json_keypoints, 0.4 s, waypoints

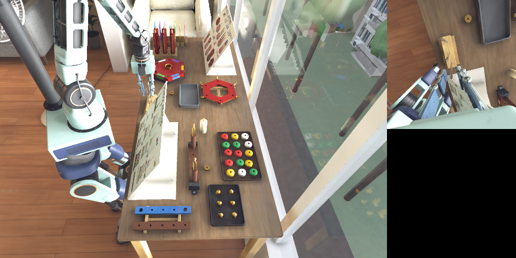R 307 161 150, 0 0 -100, 93 -37 0, 30. Base. Camera 140 -758 921, 27 60 -75, 92 -39 2
{"arm": {"points": [307.4, 161.5, 269.7, 284.1, 170.2, 149.7, 330.1, 151.9, 149.7]}, "base": [0.0, 0.0, 0.000]}

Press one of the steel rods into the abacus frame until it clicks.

{"arm": {"points": [308.2, 161.3, 250.4, 284.5, 170.8, 130.5, 330.5, 152.5, 130.2]}, "base": [-0.1, 0.0, 0.000]}
